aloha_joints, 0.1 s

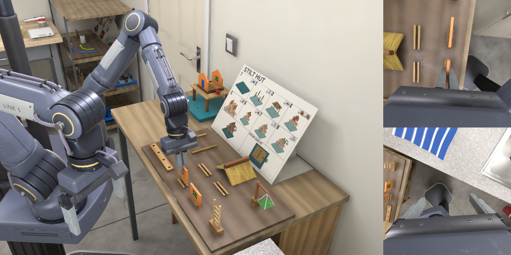R joints 23 -12 2 96 -18 88 9, 290 -404 303, 0 0 -100, -50 -87 0, 110. L joints -6 38 28 108 -43 44 1, 425 7 80, 11 -18 -98, -86 -51 0, 5. Torso joints 574. Base. Camera 511 -907 827, -5 84 -54, 100 6 0
[-0.105, 0.668, 0.482, 1.890, -0.746, 0.773, 0.018, 0.05, 0.399, -0.205, 0.042, 1.675, -0.319, 1.542, 0.156, 1.00, 0.574, 0.000, 0.000, 0.000]

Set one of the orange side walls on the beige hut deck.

[-0.064, 0.569, 0.513, 1.893, -0.671, 0.840, -0.007, 0.00, 0.399, -0.206, 0.042, 1.675, -0.319, 1.542, 0.156, 1.00, 0.574, 0.000, 0.000, -0.001]
